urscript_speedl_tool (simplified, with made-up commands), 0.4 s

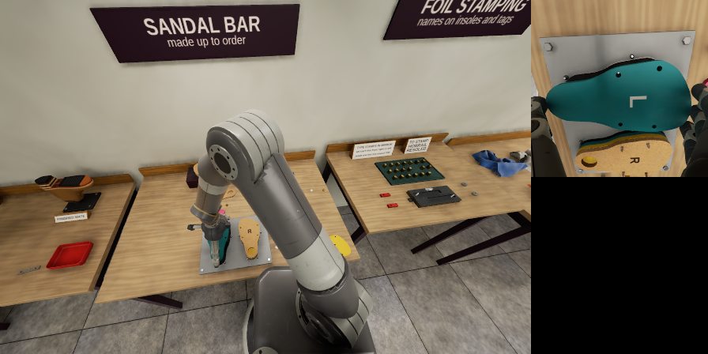R -213 811 318, -3 100 0, -5 -1 100, 152, tips 0 -110 165, 30 104 169, 0 109 166, -30 104 169. Base. Camera 1701, 0 76 65, 100 0 0

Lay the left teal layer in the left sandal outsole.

speedl(in_tool([0.000, 0.000, 0.037, 0.00, 0.00, 0.00]), a=5)
rq_move(0)
set_thumb([0.000, 0.000, 0.000])
set_index([0.000, 0.000, 0.000])
set_middle([0.000, 0.000, 0.000])
set_ring([0.000, 0.000, 0.000])
set_base([0.000, 0.000, 0.000])
